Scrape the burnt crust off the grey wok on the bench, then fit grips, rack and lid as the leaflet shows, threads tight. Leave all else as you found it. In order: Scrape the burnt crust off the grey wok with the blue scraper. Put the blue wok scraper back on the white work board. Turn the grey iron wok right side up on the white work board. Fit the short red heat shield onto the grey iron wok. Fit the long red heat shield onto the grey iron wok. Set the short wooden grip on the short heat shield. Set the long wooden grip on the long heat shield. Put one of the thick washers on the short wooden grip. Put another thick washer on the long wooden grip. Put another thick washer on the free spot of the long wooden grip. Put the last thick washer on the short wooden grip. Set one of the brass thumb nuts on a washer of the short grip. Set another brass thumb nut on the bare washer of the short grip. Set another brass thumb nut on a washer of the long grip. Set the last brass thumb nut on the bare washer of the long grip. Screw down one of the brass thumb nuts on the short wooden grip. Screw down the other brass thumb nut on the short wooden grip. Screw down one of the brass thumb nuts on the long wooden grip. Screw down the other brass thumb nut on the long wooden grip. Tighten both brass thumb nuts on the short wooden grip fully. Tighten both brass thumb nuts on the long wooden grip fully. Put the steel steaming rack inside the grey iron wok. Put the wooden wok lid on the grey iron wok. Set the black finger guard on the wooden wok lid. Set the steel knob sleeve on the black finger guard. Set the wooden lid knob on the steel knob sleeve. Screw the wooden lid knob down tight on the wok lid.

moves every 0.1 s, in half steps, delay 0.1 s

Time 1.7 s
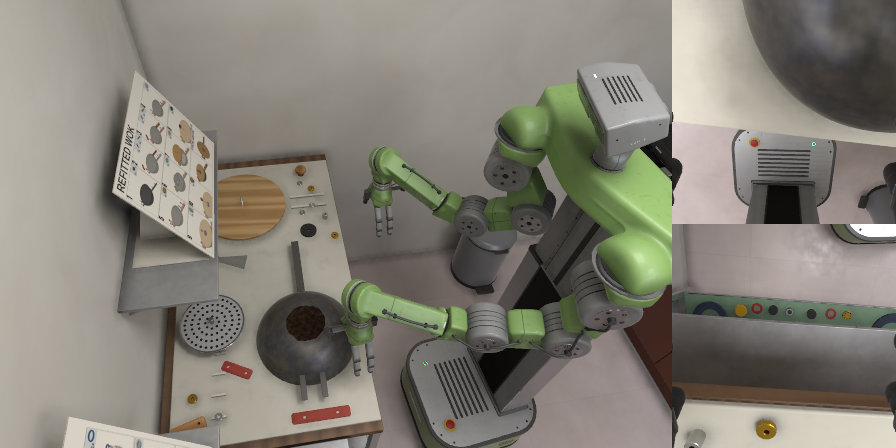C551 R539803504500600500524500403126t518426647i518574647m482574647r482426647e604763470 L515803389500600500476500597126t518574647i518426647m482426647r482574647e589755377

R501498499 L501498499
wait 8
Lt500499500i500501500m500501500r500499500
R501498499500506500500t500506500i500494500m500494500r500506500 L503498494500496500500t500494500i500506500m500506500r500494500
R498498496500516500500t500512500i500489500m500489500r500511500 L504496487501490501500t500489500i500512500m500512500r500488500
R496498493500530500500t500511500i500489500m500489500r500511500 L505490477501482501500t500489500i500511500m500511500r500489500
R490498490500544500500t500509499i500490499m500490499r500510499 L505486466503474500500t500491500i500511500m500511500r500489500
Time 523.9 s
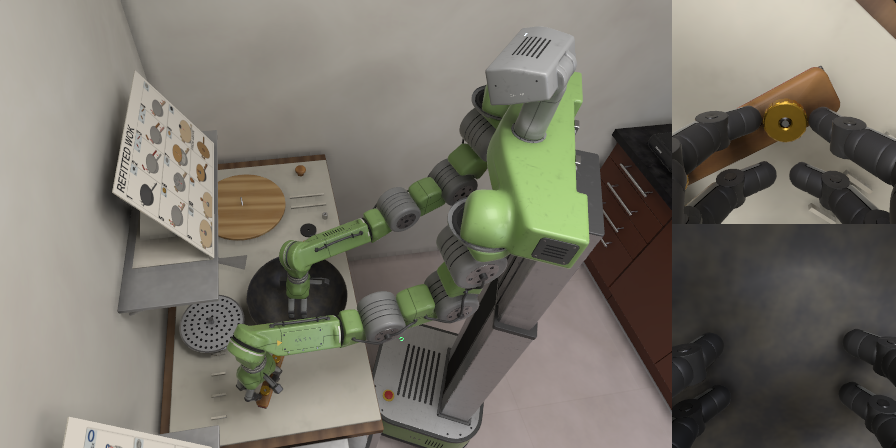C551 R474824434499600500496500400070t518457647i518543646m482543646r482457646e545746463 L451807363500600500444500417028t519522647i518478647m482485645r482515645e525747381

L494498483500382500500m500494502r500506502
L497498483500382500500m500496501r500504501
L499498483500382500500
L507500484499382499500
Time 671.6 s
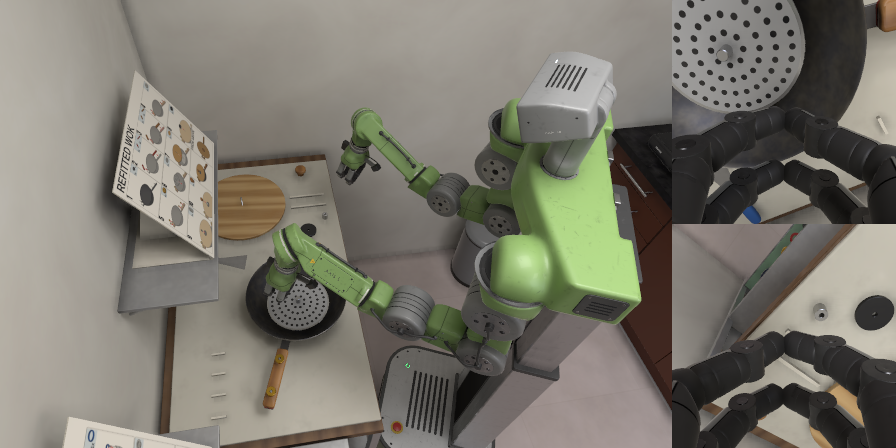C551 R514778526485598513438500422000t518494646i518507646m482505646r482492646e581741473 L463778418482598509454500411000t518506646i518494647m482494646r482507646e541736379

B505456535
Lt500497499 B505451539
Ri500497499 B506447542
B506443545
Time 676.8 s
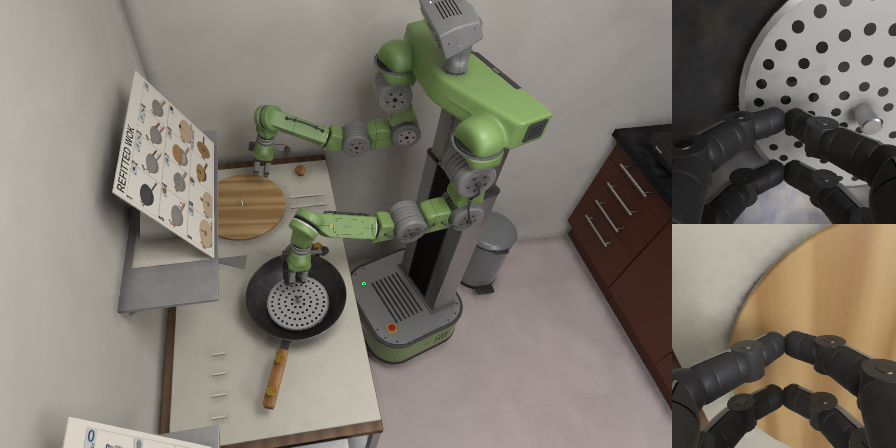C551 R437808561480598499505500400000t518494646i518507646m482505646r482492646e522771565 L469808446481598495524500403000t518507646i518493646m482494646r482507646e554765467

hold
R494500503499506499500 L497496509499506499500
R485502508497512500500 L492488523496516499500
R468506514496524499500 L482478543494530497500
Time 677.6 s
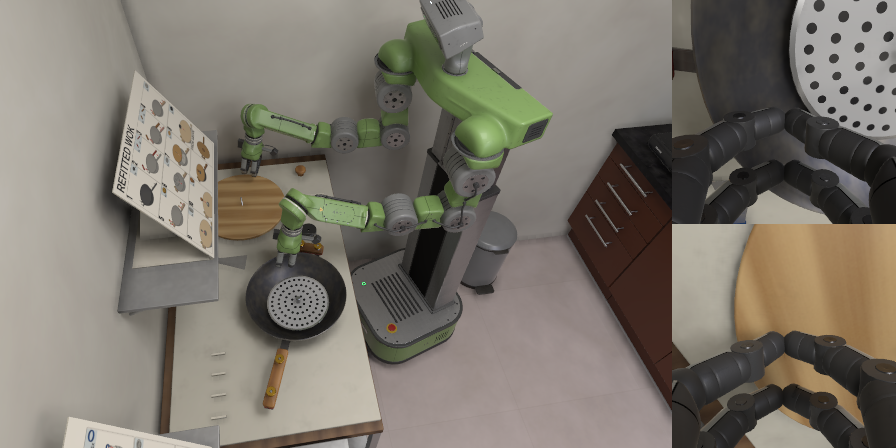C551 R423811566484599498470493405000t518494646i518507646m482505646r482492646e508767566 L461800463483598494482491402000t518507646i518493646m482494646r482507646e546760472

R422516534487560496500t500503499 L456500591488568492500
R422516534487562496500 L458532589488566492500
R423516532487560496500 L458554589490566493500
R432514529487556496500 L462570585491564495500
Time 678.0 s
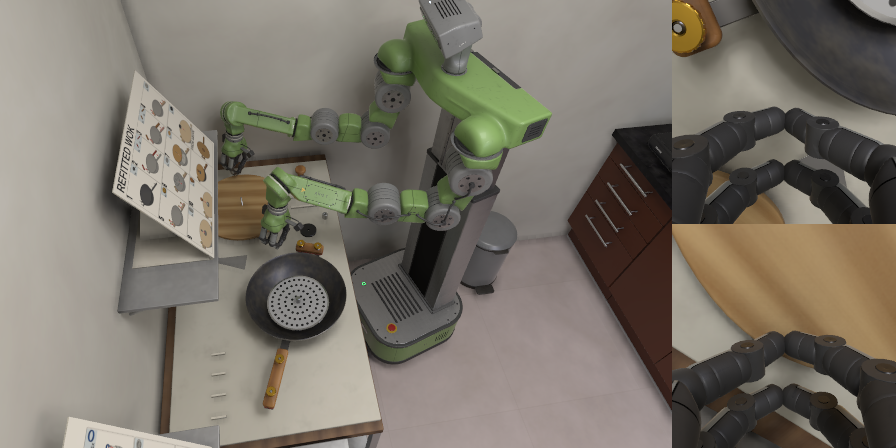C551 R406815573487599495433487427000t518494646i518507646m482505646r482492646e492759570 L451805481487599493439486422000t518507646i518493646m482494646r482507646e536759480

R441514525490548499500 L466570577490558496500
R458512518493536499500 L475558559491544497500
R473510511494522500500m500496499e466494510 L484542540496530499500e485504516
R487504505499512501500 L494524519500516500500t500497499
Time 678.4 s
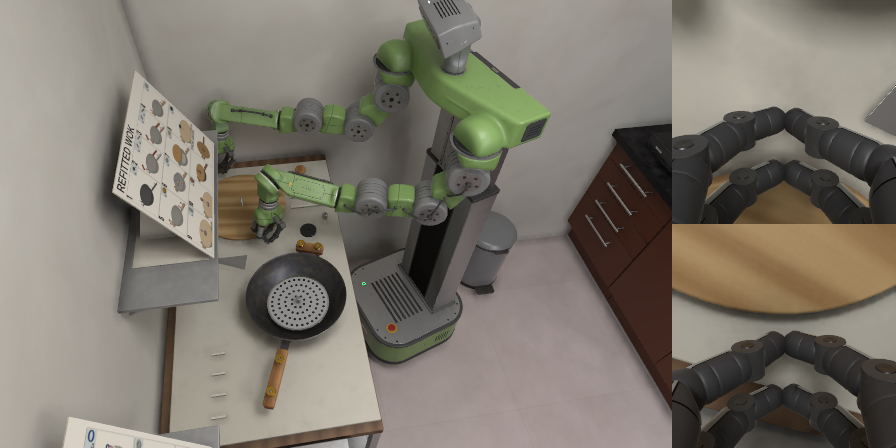C551 R396818577488599492416486448000t518494646i518507646m482505646r482492646e481753573 L445817494488599492416485448000t518507646i518493646m482494646r482507646e529761486

R499502501t500502499 L500512506
R503498497
hold
hold
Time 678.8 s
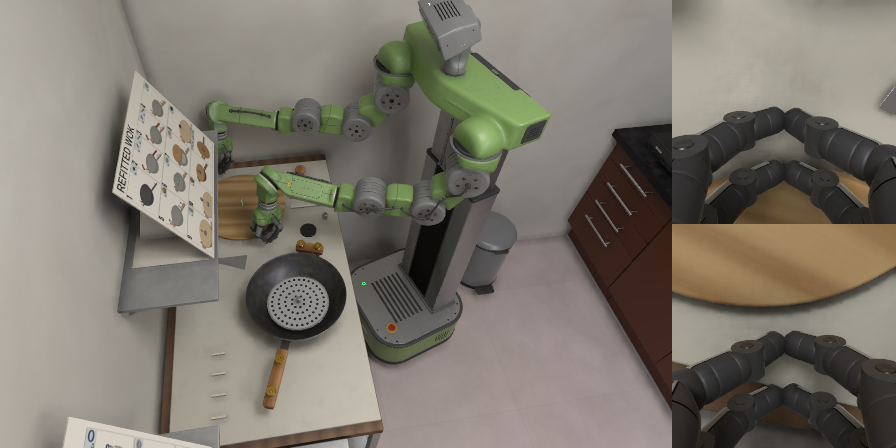C551 R396819577487599493415485450000t518494646i518507646m482505646r482492646e481754573 L445819495487599492415485450000t518506646i518493646m482494646r482507646e529761487

hold
R504502498 L503504497
R506506497 L504508496t500498499
R506514497 L506516497
R504518498 L503520500
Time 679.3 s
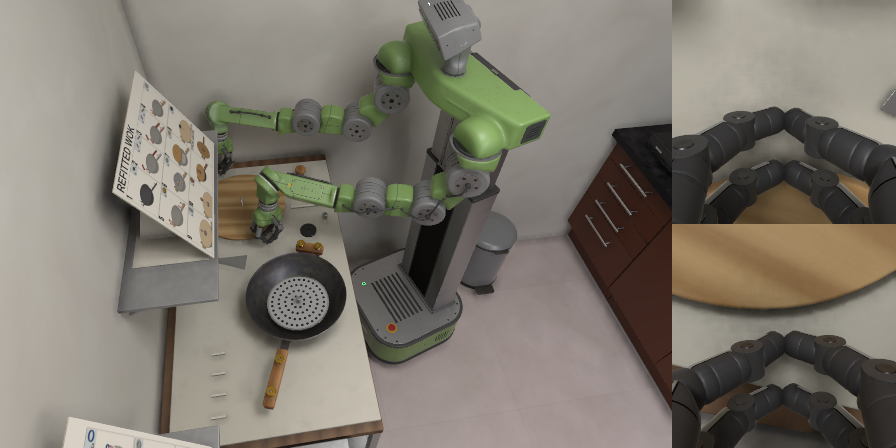C551 R396820577487599493415485450000t518494646i518507646m482505646r482492646e481755573 L445820495487599492415485450000t518506646i518493646m482494646r482507646e529762487

R504520496 L501522501
R504516496 L500516503
R507510493 L500510506
R510504490 L497504509m500504499
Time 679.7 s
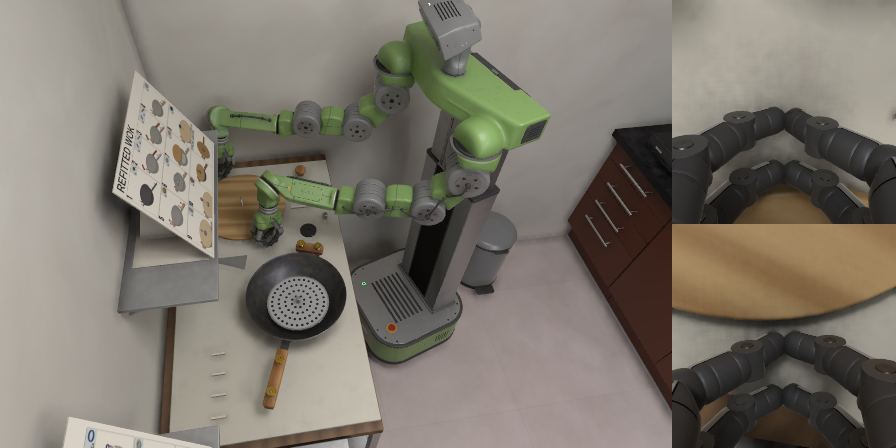C551 R396824576487599493415485449000t518494646i518507646m482505646r482492646e481757573 L444824495488599492415485449000t518506646i518493646m482494646r482507646e529763487

R511500488 L497500509
R510498490 L497500509
R507498490 L497498509
R507498490t500507497i500490496m500490495r500510496 L499500507m500504498r500496498
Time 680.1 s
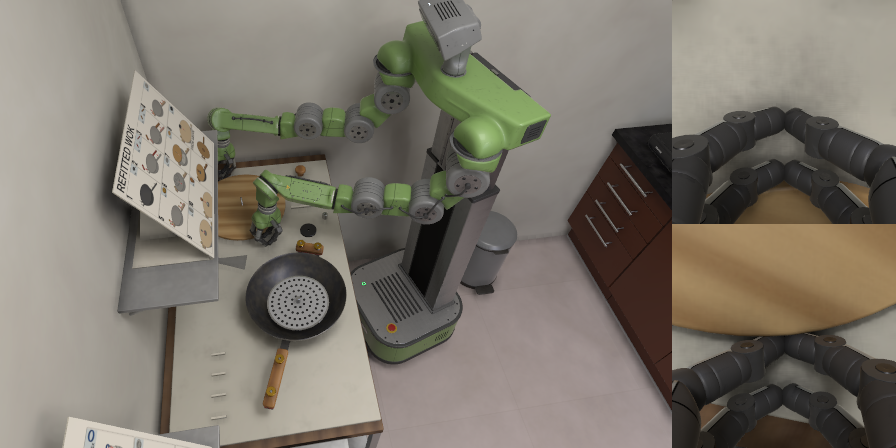C551 R397825574487599493415485450000t518494646i518507646m482505646r482492646e483758572 L443825497488599492415485449000t518506646i518493646m482494646r482507646e527762488

R507498490t500518491i500475486m500475485r500525486 L499498507
R507500490t501528482i500462472m500463471r500538473 L500498508
R507500490t501529480i500460469m500460468r500540469
Lr500496499
Rr500539470
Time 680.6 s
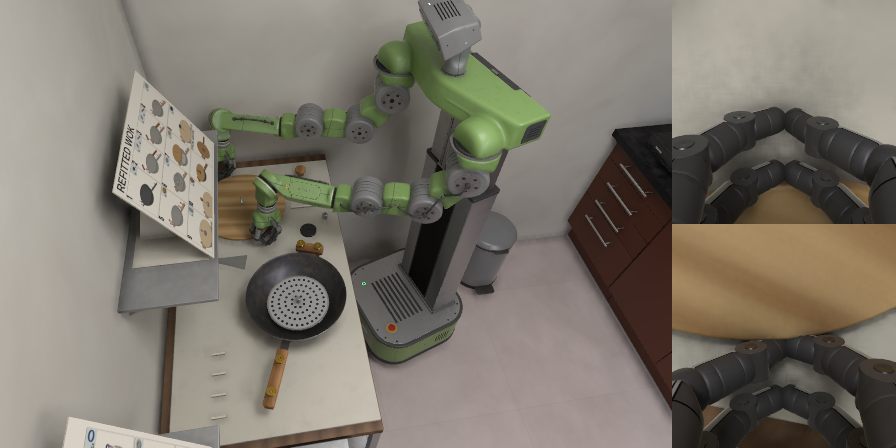C551 R398825574487599493415485450000t518497645i518506646m482503645r482494645e483758571 L443825497488599492415485449000t518507646i518494646m482494646r482507646e527762488

Ri500460469
Rt501528481i500459469m500460469r500540470
R507498490 L499496507
R507496490 L499494507
R507492490 L500492508
R507488490 L500486508
R511482486e503506497 L504478504e494490503
R518476481 L510468498
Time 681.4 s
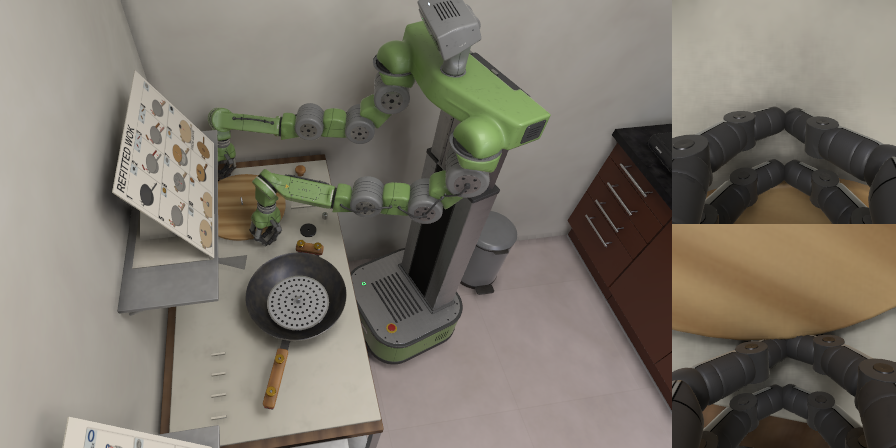C551 R398824574487599493415485450000t518497645i518506646m482503645r482494645e483758571 L443825497488599492415486450000t518506646i518494646m482494646r482507646e527762488

R527468474 L520460491m500504498e515506492
R534458466 L526454484
R541452456 L533448473
R547450450 L539444468
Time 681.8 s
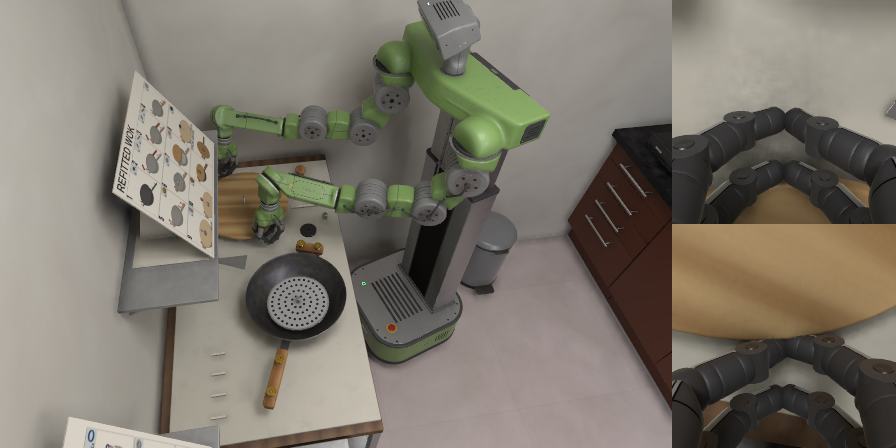C551 R402817570487599494415485450000t518497645i518506646m482503645r482494645e489759569 L448818493488599492415485450000t518506646i518494646m482494646r482507646e533763485

R549448447 L543442466
R551448446 L544442465
R549448445 L543442463
R549452442 L543446460
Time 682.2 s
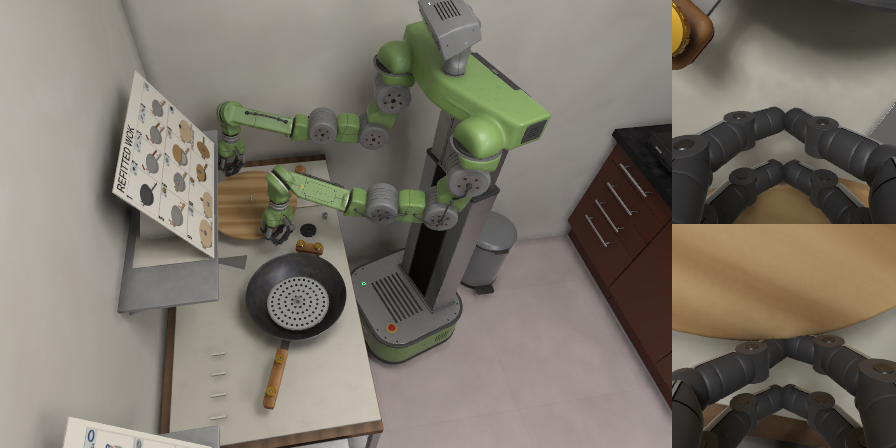C551 R410808562486599494415485450000t518497645i518506646m482503645r482494645e495758566 L455809486488599492415485450000t518506646i518494646m482494646r482507646e539763482

R548458438 L540454455
R545468432 L538464451
R540478425 L534474444
R537486420 L531482438
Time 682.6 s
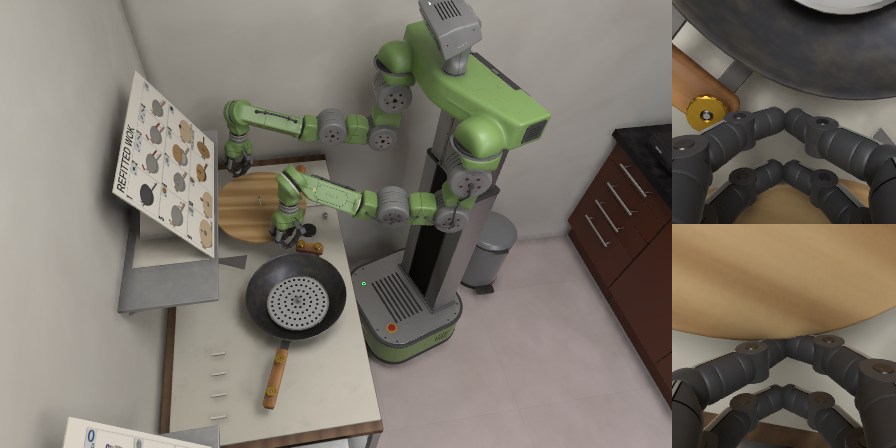C551 R418800552486599494415485450000t518497645i518506646m482503645r482494645e502756562 L464801475488599492415485449000t518506646i518494646m482494646r482507646e545762478

R536492415 L529490434
R534496414 L528492433
R534496414 L528494433
R535496413 L526492431
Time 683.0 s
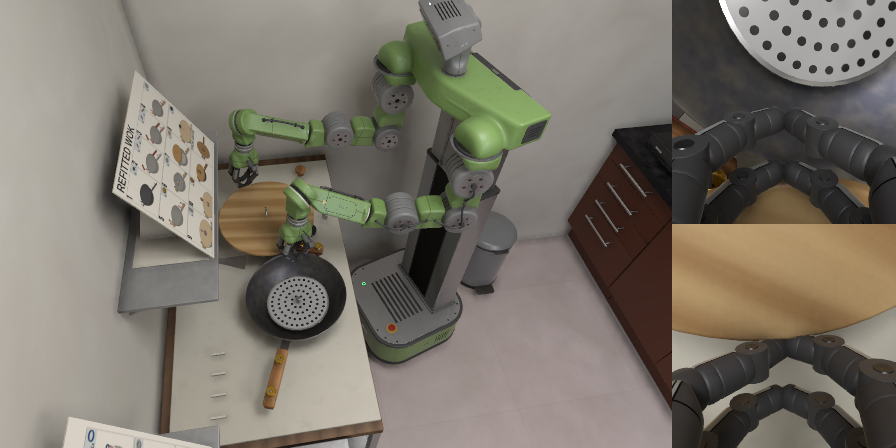C551 R425799538487599494415485450000t518497645i518506646m482503645r482494645e507756557 L470799461488599492415485449000t518506646i518494646m482493646r482507646e550763473

R535496413 L527494430m500505498
R535496413 L527494430
R534496414 L528494433
R534496414 L528494433
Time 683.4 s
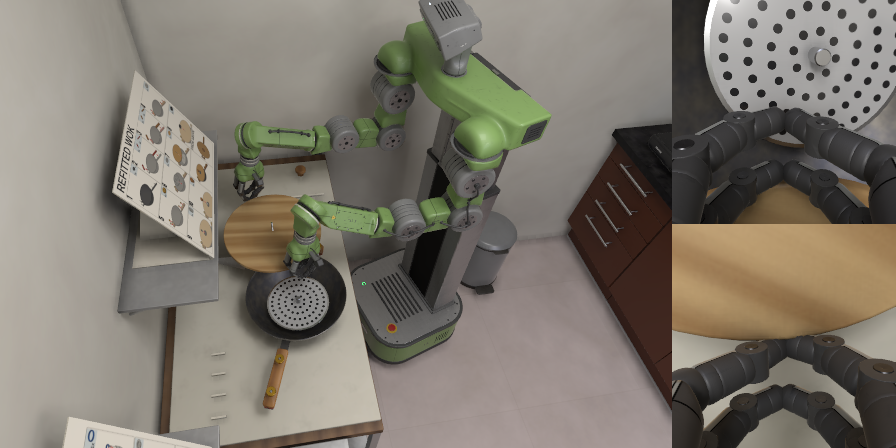C551 R431799522487599494415486450000t518497645i518506646m482503645r482494645e510755551 L476799445488599492415486449000t518506646i518494646m482494646r482507646e554765467

R534496414 L526492431
R537496414 L526492431r500496498
R537494414 L526494431
R534494414 L526494431
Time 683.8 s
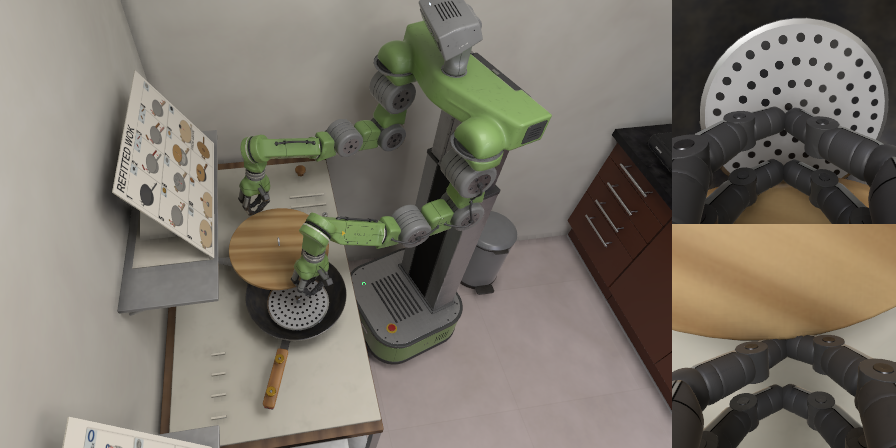C551 R437799505487599494415486450000t518497645i518506646m482503645r482494645e512754544 L483799428488599492415486449000t518506646i518494646m482494646r482507646e557765461

R534494414 L526494431
R534496414 L526494431
R536496415 L525494433
R536494415 L525494433
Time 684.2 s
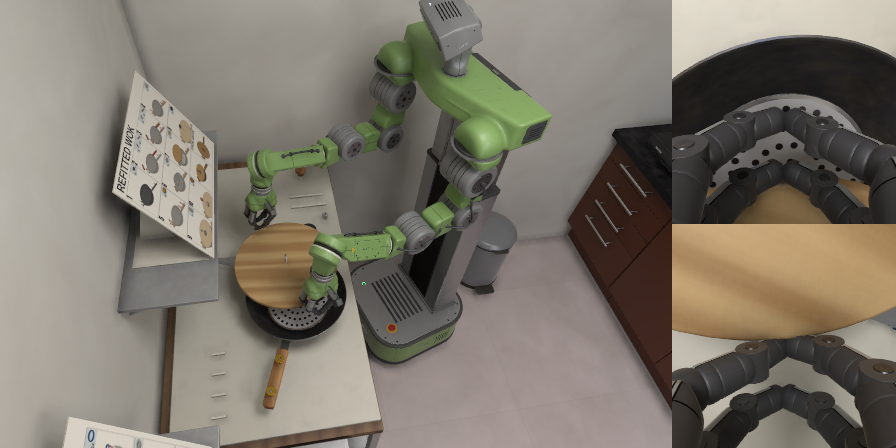C551 R443798489487599494415486450000t518497645i518506646m482503645r482494645e512752537 L489799413488599492415486449000t518506646i518494646m482494646r482507646e558765455

R534494420 L523496437
R532496425 L521496443
R528498438 L517496456
R521500451 L513498468
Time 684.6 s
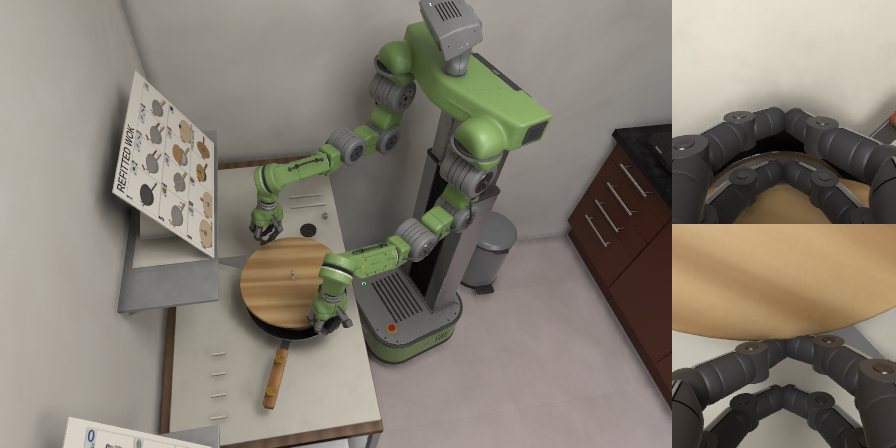C551 R449799475487599495415486450000t518497645i518506646m482503645r482494645e512750531 L494799398488599492415486449000t518506646i518494646m482494646r482507646e558765449

R517500467 L507500484
R512498478 L501500496
R510500490
R507498493 L495496509
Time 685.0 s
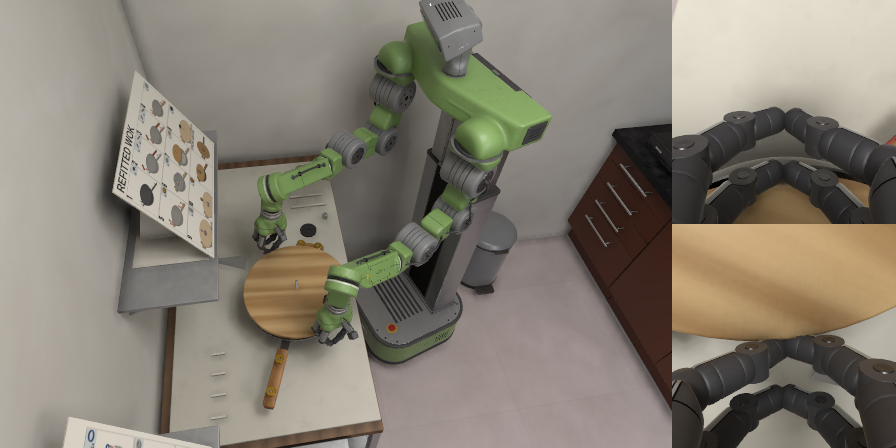C551 R450799470487599494415486450000t518497645i518506646m482503645r482494645e512750529 L497800394488599492415486449000t518506646i518494646m482494646r482507646e558765447

hold
Re493528493 Le496512499
L496496510
hold
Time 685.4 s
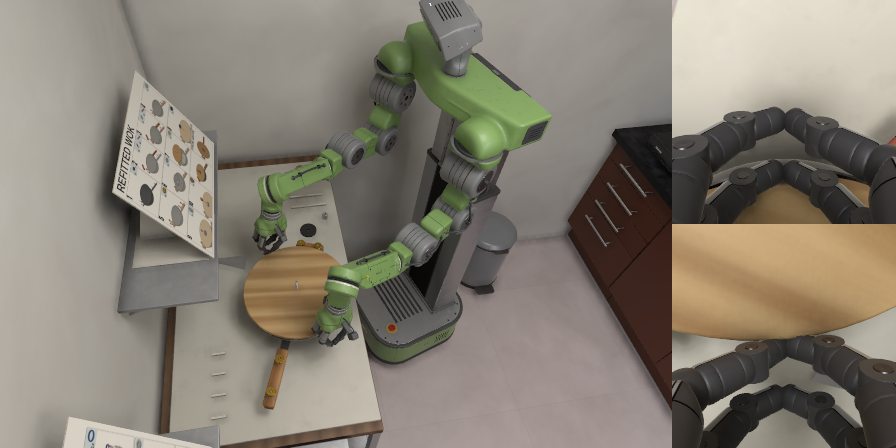C551 R450800470487599494415485450000t518497645i518506646m482503645r482494645e512752528 L496800394488599492415486449000t518506646i518494646m482494646r482507646e558765447

hold
L495496511
R507498496 L495498511
R506500497 L495500511
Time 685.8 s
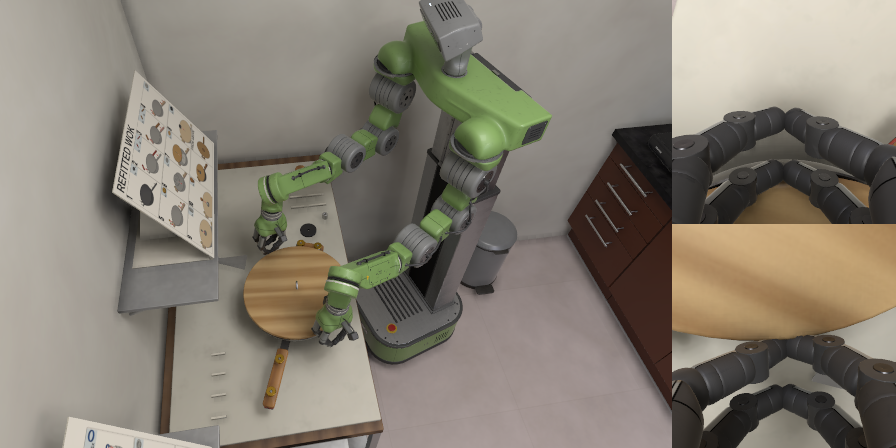C551 R451800470487599494415485450000t518497645i518506646m482503645r482494645e512754528 L496800394488599492415486449000t518506646i518494646m482494646r482507646e558766447

R506504497 L496502513
R504504496 L496504513
R505506494 L495506511m500506498
R505504494 L495506511
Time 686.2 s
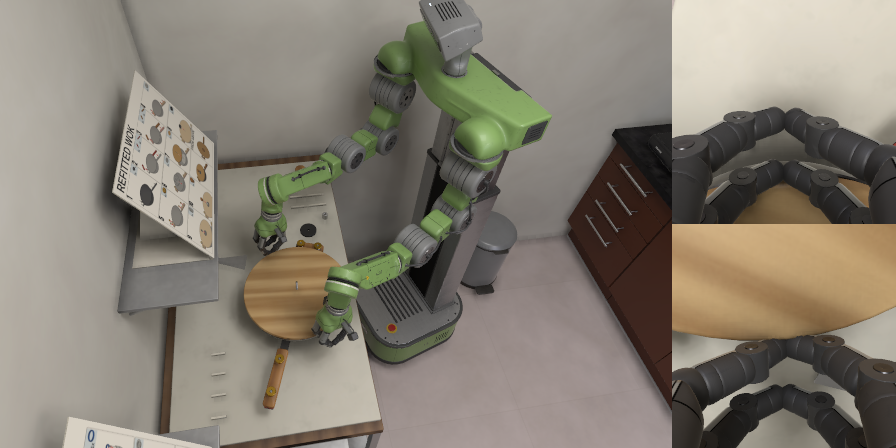C551 R450801471487599494415486450000t518497645i518506646m482503645r482494645e512755528 L496801394488599492415486449000t518506646i518494646m482494646r482507646e558767447

R505506494 L495506511
R505506494 L496506510
R507506493 L496506510m500505498
R507504493 L496504510
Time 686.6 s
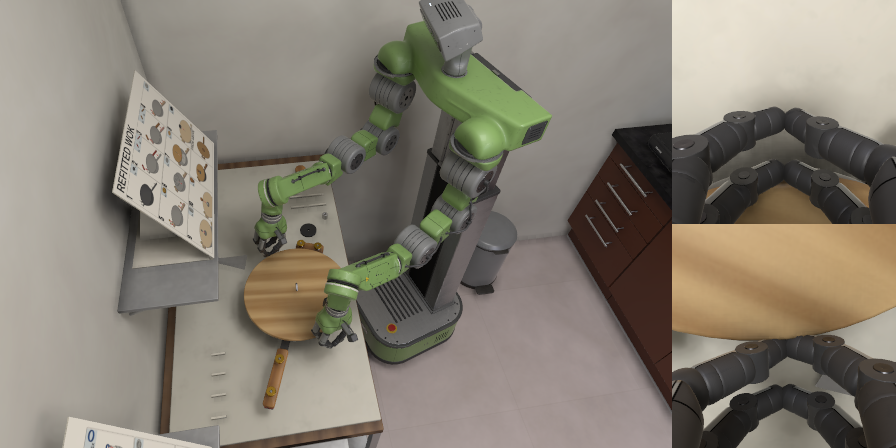C551 R450804471487599494415486450000t518497645i518506646m482503645r482494645e512756529 L496804394488599492415486449000t518506646i518494646m482494646r482507646e558768447

hold
L493498510
hold
hold
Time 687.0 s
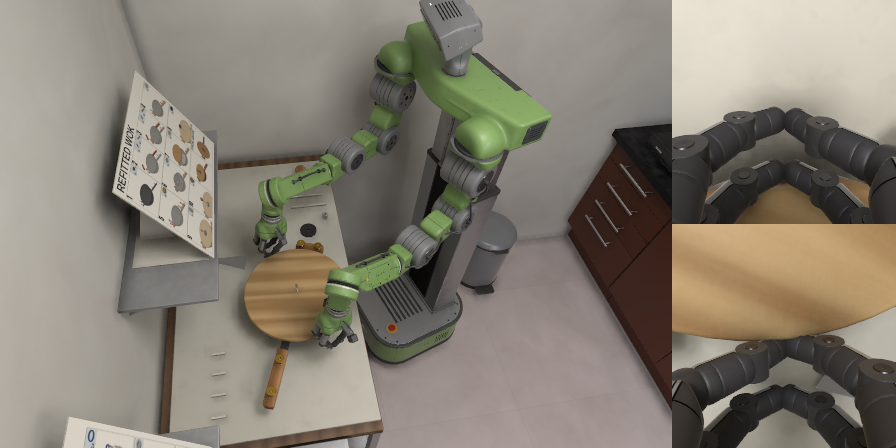C551 R450804471486599494415485450000t518497645i518506646m482503645r482494645e512756529 L496804394488599492415486449000t518506646i518494646m482494646r482507646e558769447

L496498510r500495499
hold
R506498497 L497498509r500495498
R504498498 L499498504
R502498504 L501498499
R496496510 L505496494
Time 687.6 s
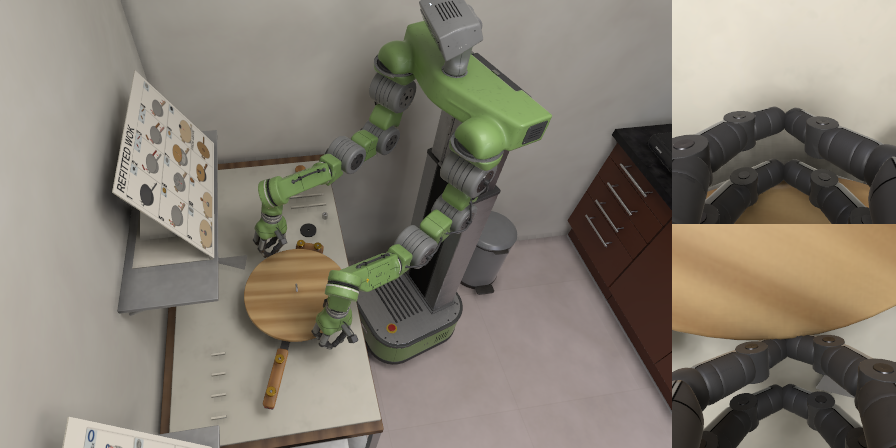C551 R450804471487599493415485450000t518497645i518506646m482503645r482494645e512756529 L496804394487599492415485449000t518506646i518494646m482494646r482507646e558769447

R495490514 L508490491
R493482516t500526483i500462473m500462472r500538474 L510482490
R496472513t500527482i500461471m500461470r500539472 L507470493
R497464509t500528481i500460469m500460468r500540470 L506462497
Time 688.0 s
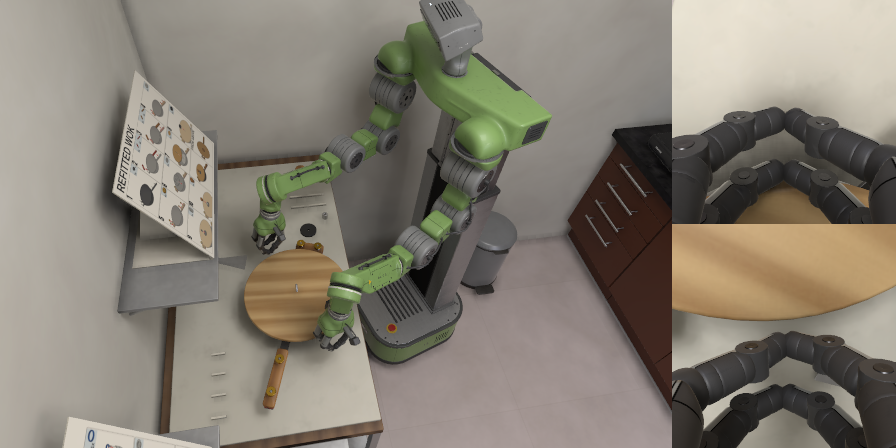C551 R449801473487599493415485449000t518497645i518506646m482503646r482494645e512755530 L498801391487599493415485449000t518506646i518494646m482494646r482507646e558767446

R500466506r500540469 L503466500
R500474503 L501474501r500496498
hold
R501494501t501525483i500463473m500463472r500537473
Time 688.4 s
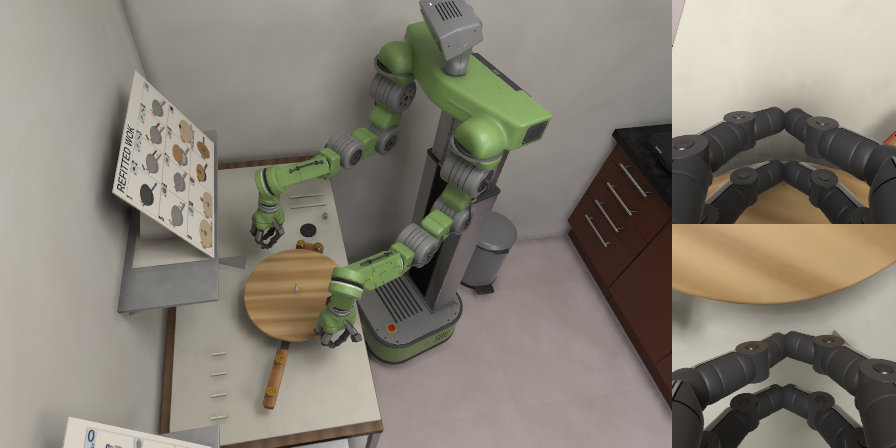C551 R449796473487599493415485450000t518497645i518506646m482503645r482494645e511752530 L498796391487599493415485449000t518506646i518494646m482494646r482507646e558764445

Rt501519488i500470481m500471480r500529481
Rt500513492i500479488m500479487r500521488 Lm500504498
Rt500506496i500489494m500489493r500511494
Rt500499499i500499499m500498499r500501499
R500498506m500498499r500501499 L500496506
Rm500498499
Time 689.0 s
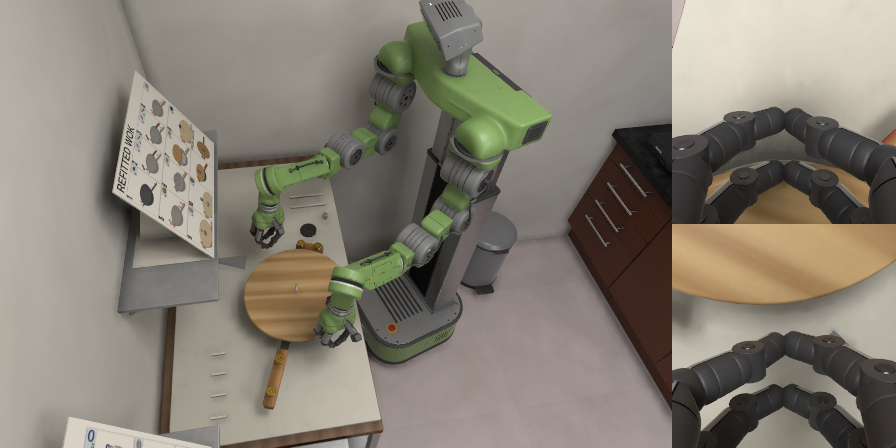C551 R449796473487599493415485449000t518495645i518507646m482505646r482493646e511752530 L498796391487599493415485449000t518506646i518494646m482494646r482507646e558764445

R500498506
hold
Rt500495501i500504502m500504501r500496501
Rt500498501i500501502m500503501r500499501 Lr500497498
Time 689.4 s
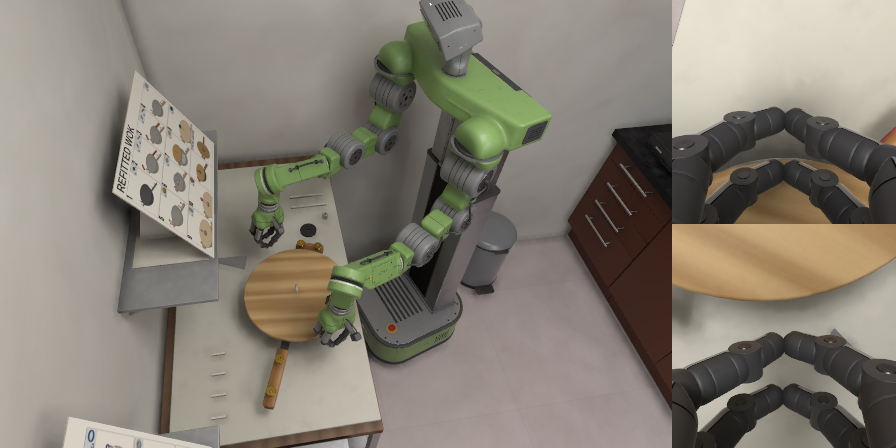C551 R449796474487599493415485450000t518494645i518507646m482505646r482492646e511752530 L498796391487599493415485449000t518506646i518494646m482494646r482507646e558763445

Rt500496502i500503502m500505502r500496502
Rt500483506i500518506m500520506r500482506
Rt500463506i500537505m500542506r500463505
Rt500448501i500554500m500549502r500447500 Lr500496499
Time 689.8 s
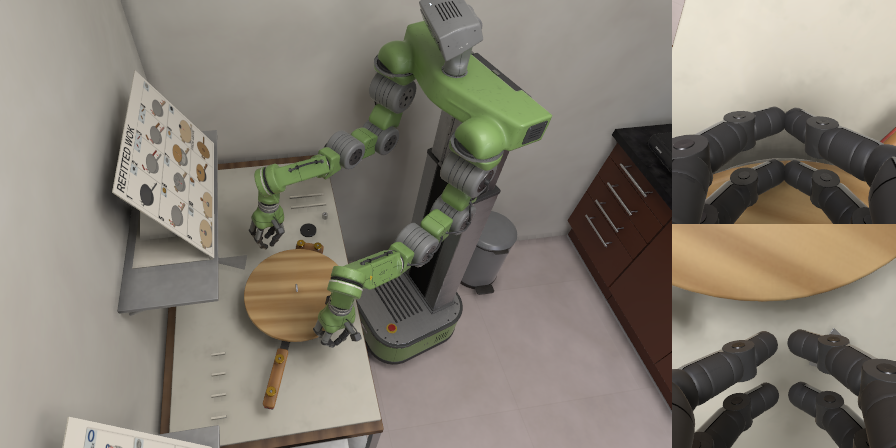C551 R449796474487599493415485449012t518485649i518514649m482514649r482485649e511752530 L498796391487599493415485449000t518506646i518494646m482494646r482507646e558763445

Rt500455495i500540497m500546494r500453495
Rt500473494i500531493m500530493r500470494
Rt500490497
Rt500496499m500506498
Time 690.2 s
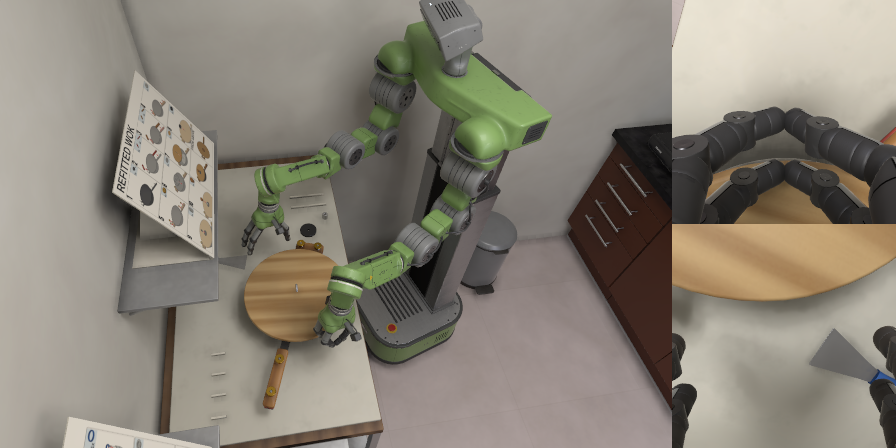C551 R449796474487599493415485449125t518428647i518569649m482572648r482428648e511752530 L498796391487599493415485449000t518506646i518494646m482494646r482507646e558763445

Rt500498499i500503499
R500496503 L500494503
R500484503i500499500m500499500r500500499e499486499 L500482503e497490497
R501466501i500499500e499472499 L500466503e496476496
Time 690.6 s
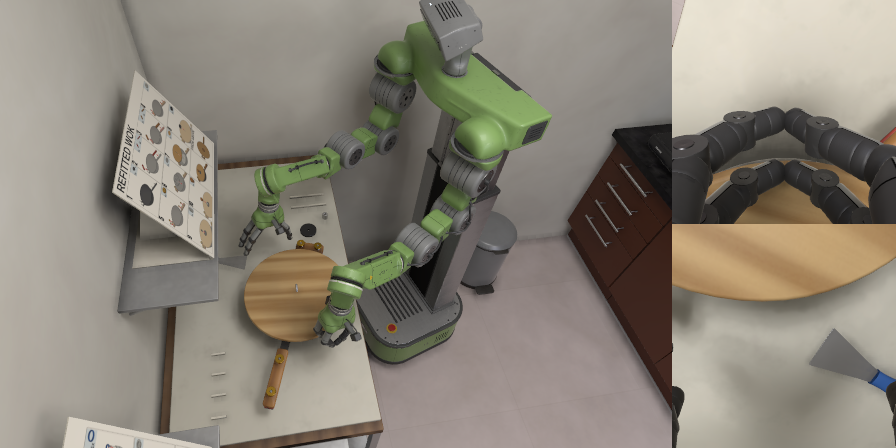C551 R448796474487599493415485449126t518426646i518575647m482575647r482425647e511751530 L498795391487599493415485449000t518506646i518494646m482494646r482507646e558763445

R501458501e499466499 L503460503e497468497
R503464503e499470499 L503464503e499468499
R502472504e499472499 L503470503e499472499
R502472504e499472499 L500472503e499472499
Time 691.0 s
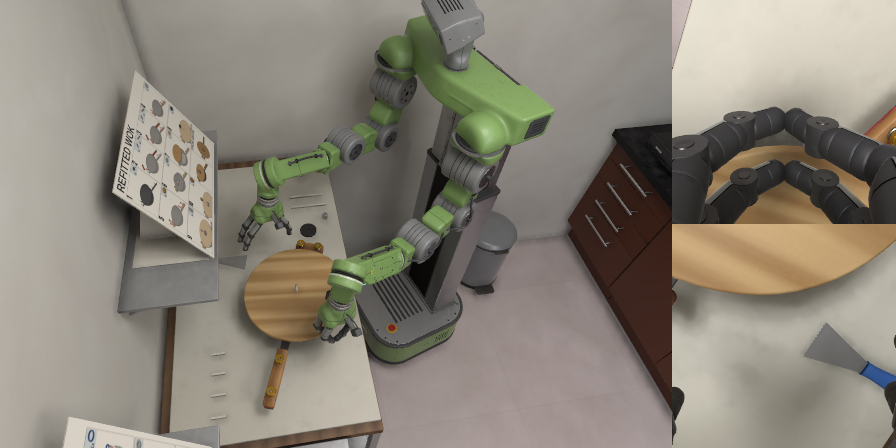C551 R449788474487599493415485449126t518425646i518574647m482573647r482426646e511745530 L498788391487599493415485449000t518506646i518494646m482494646r482507646e558756445

R500472503e499472499 L500472503e499472499
R501472501e499472499 L500470503e499472499
R501472501e499472499 L503470503e499474499
R503476503e500476500 L503474503e499476499
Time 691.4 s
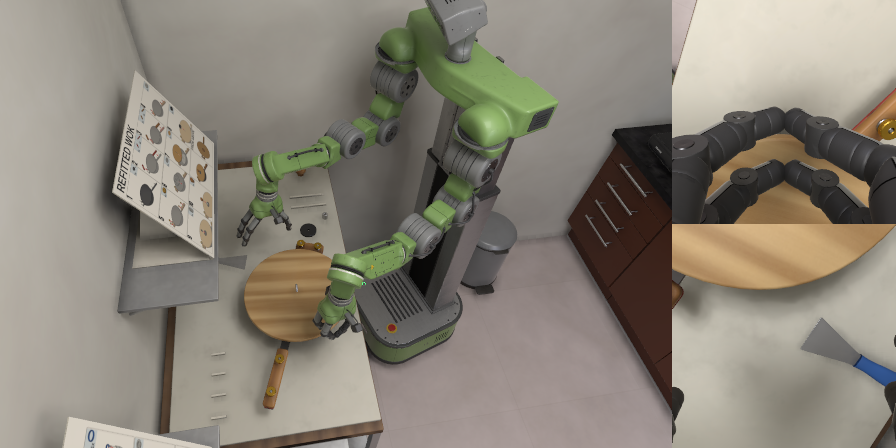C551 R448783474487599493415485450126t518425646i518574647m482573647r482426646e511739530 L497783391487599493415485449000t518506646i518494646m482494646r482507646e557751445

R502486504e500482500 Le500484500
Re497494500 Lm500503499
Re499498499 Le499500499
hold
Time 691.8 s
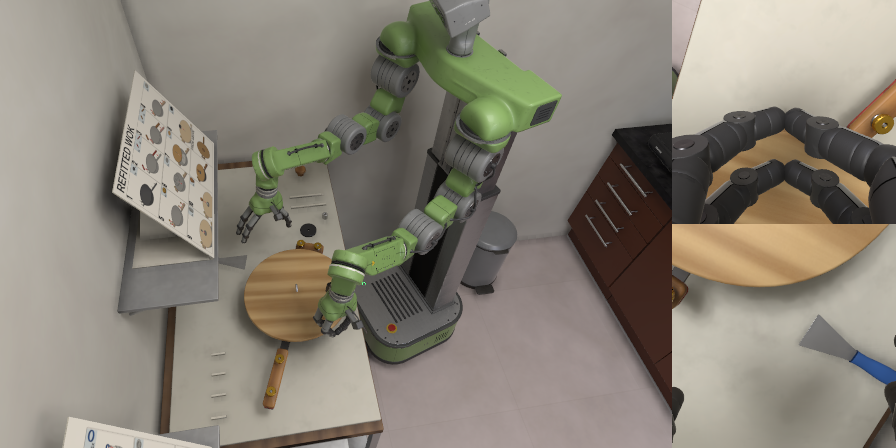C551 R449780474487599493415485450126t518425646i518574647m482573647r482426646e511737530 L498781392487599493415485450000t518506646i518494646m482494646r482507646e558748445

Lm500503498r500497498
B500501499
B501506497
Lr500497499 B502515492
